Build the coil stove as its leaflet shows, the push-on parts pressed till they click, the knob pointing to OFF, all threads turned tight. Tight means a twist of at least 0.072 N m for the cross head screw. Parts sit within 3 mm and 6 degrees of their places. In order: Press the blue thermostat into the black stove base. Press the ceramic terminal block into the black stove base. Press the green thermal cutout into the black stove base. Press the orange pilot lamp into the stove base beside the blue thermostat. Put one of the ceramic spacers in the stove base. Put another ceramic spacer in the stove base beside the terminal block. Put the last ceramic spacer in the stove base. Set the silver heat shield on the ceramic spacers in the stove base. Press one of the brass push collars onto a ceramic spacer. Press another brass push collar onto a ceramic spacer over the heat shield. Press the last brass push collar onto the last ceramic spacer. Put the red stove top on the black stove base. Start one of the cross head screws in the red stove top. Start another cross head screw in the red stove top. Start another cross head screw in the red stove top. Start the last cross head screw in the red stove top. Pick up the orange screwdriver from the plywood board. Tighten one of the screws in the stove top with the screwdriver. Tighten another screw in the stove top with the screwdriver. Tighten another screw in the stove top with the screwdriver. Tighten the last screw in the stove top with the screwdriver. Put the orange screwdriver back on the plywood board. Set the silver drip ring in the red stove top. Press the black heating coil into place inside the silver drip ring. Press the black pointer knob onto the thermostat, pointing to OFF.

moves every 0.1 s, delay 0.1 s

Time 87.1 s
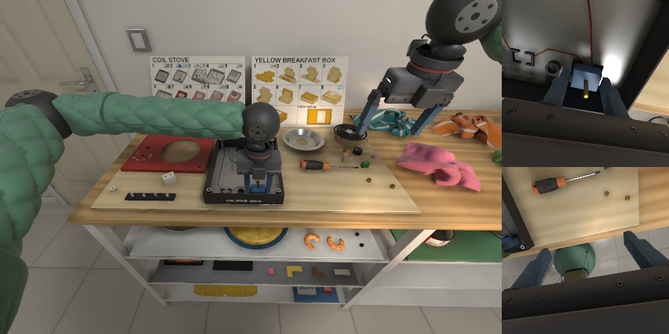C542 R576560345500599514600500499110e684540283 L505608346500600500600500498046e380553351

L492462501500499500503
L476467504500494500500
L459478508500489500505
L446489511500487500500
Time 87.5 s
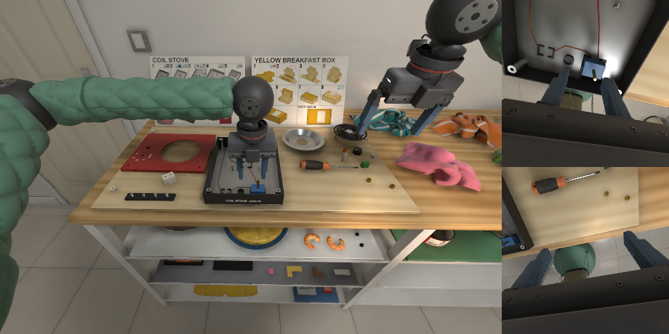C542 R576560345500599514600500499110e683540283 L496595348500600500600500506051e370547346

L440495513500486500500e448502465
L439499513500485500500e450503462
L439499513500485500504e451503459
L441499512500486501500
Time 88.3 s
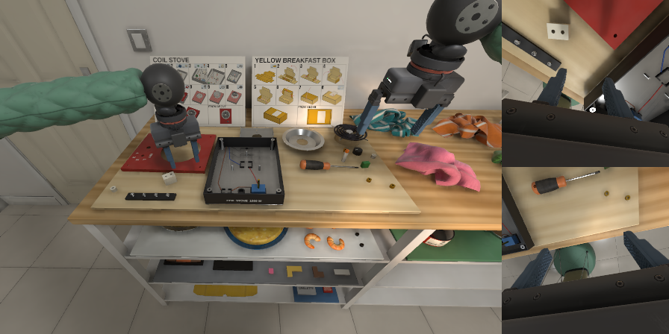C542 R576560345500599514600500499110e684540283 L447595359500600500589500546055e331550311

L458506509500489501500
L475511505
L491514501
L499509500
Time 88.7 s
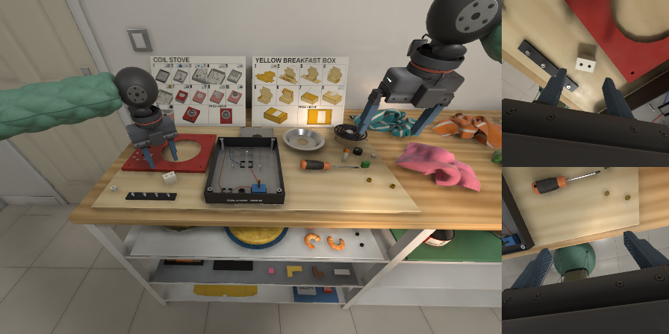C542 R576560345500599514600500499110e684540283 L435599362500600500584500555055e325551302

L501502499501500500500
hold
hold
L500499499
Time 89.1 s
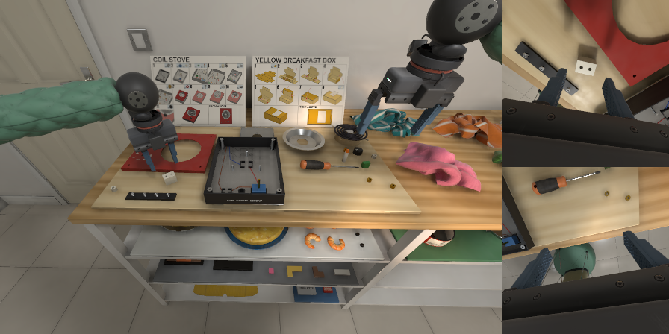C542 R576560345500599514600500499110e684540283 L435600362500600500584500555055e325552302

hold
hold
L501499500
hold
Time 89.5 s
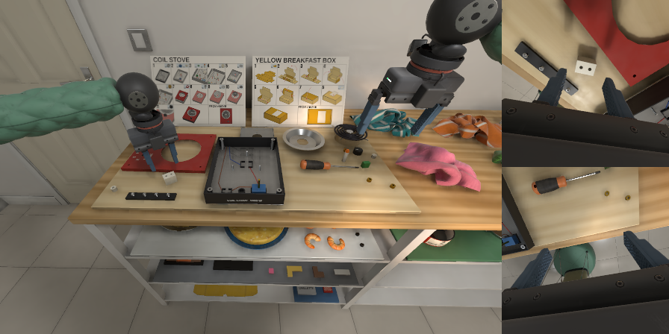C542 R576560345500599514600500499110e684540283 L435600362500600500584500555055e325552302

hold
hold
L499507498
L499516498
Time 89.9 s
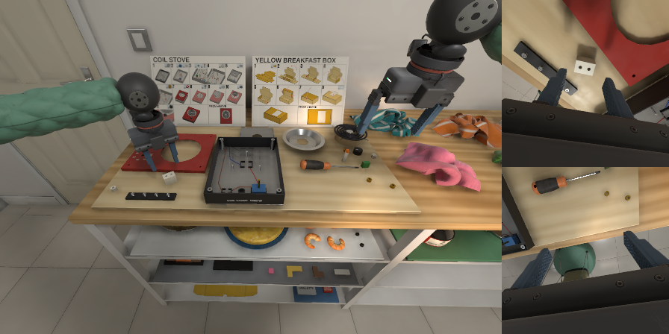C542 R576560345500599514600500499110e684540283 L436601362500600500584500555055e325552302

L499524499
L500528499
L500524499
L500518499
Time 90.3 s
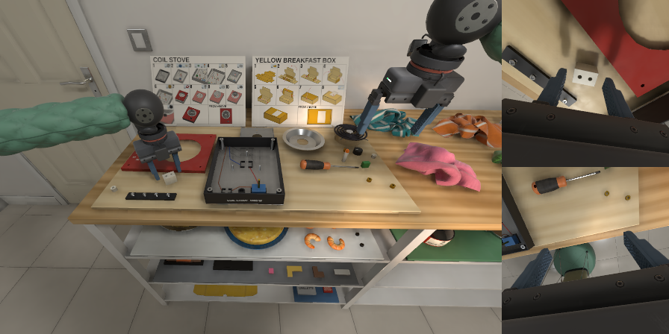C542 R576560345500599514600500499110e684540283 L436612362500600500584500555055e325557302

L500508499
hold
hold
L500498499500500500460
L499499499500500500460
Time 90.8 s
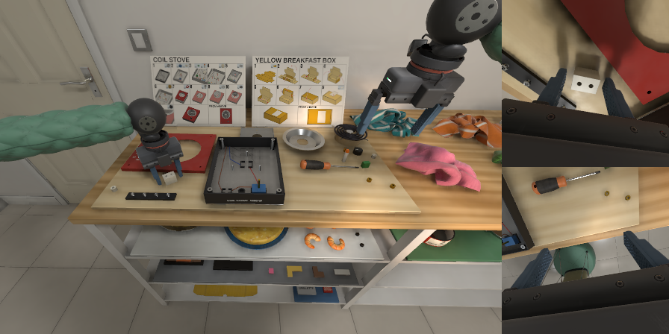C542 R576560345500599514600500499110e684540283 L436614362500600500584500555055e325558302

L499499499500500500460
L500499499500500500460
L500498499500500500465
hold
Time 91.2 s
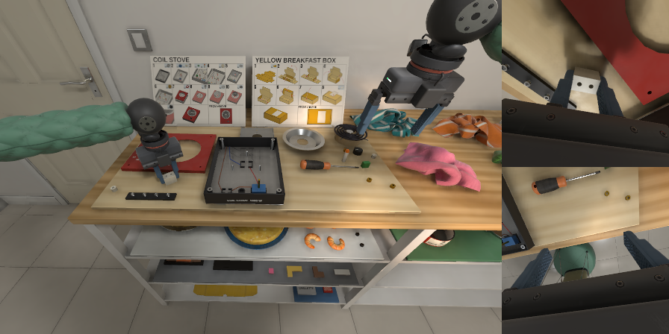C542 R576560345500599514600500499110e684540283 L435614362500600500584500555034e325558302

hold
L500499499
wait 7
L500498499
hold
L499498499
hold
hold
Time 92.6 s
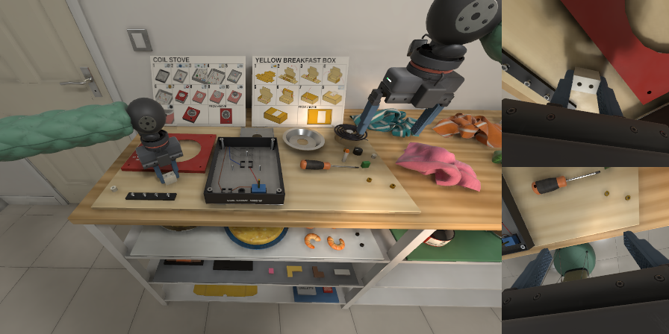C542 R576560345500599514600500499110e684540283 L435614362500600500584500555034e325558301

L500490499
L500480499e501492503
L501466499e501487503
L503457499500501500500e505483507
